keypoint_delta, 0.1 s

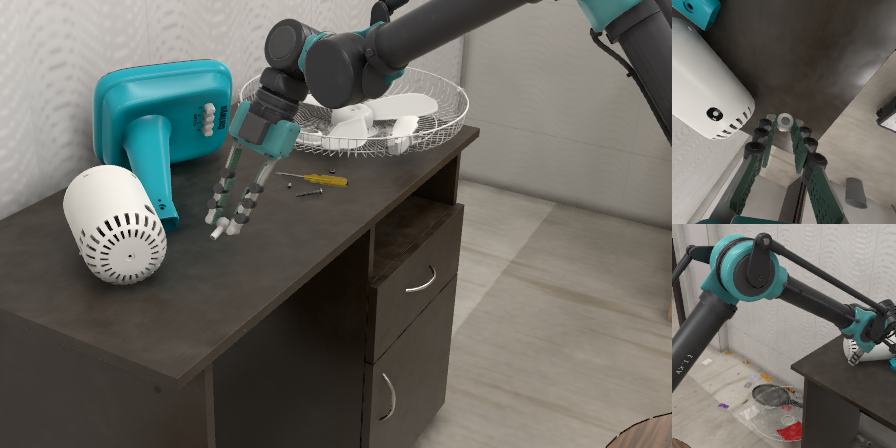R -140 607 1190, -39 88 -27, 86 25 -44, 22. Camera 712, 1 46 89, 100 -3 0

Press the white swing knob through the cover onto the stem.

R493481487512508530476502549
